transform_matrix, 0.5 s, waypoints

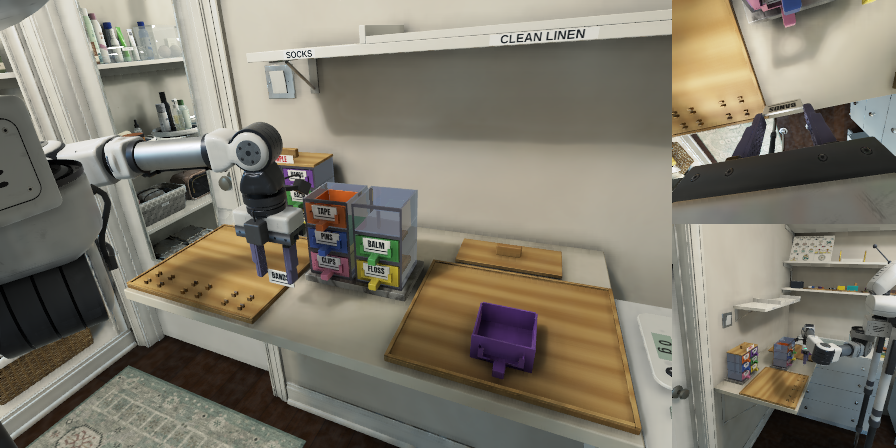R 560 -25 98, 1 1 -100, 0 -100 -1, 53. Base. Camera 89 -408 456, 80 43 -42, 45 -89 -8
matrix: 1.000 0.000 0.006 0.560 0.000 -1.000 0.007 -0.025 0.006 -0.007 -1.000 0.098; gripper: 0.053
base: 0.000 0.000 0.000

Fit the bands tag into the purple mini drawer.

matrix: 1.000 0.000 0.007 0.560 0.000 -1.000 0.002 -0.226 0.007 -0.002 -1.000 0.104; gripper: 0.049
